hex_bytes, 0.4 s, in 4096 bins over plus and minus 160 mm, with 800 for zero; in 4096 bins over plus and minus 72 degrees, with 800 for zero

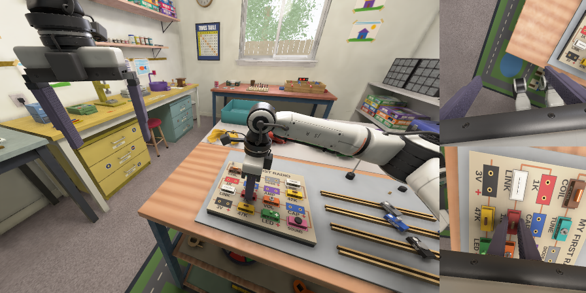R 97 383 326, 0 100 0, 33 0 95, 19. L -236 155 284, 0 100 0, 97 0 22, 128. Base. Camera 432, 0 53 85, 100 0 0

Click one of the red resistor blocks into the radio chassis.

800800800800800800BBC800800800800800800000800800800
